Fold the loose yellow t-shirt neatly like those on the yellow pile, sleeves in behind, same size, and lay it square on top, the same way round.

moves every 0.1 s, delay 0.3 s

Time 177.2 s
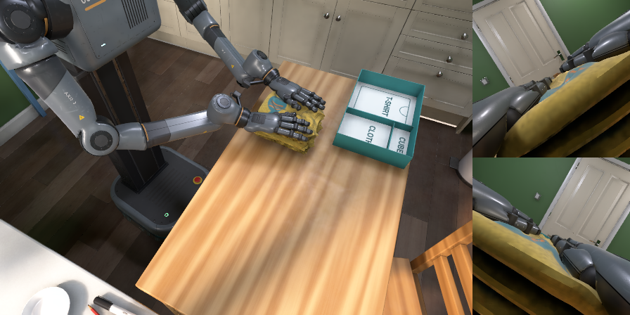C553 R534683407553585500581450470028t558603574i533642597m506653602r478644597e409644377 L547682434532585459426549546028t558397574i533357596m506347602r478356597e456638530

hold
Rt499500501
Lt501500500
hold
Rt501500500 Lt499500500
R500500500 L501503500t497499500
R500494499t502500500 L501497500
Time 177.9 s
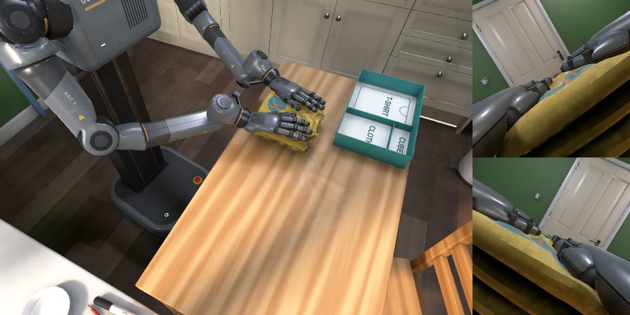C553 R534683407552585500581450470028t556603574i533642597m506653602r478644597e409644377 L546682433532586459426549546029t560398574i533357596m506347602r478356597e456638530

R500488499 L502490501t495498500
R500484499t501500500 L501486501t499500500
R500483499 L500483500
R500483499 L500482500t502500500
R499483500501500500500t501500500 L500482501499500501500
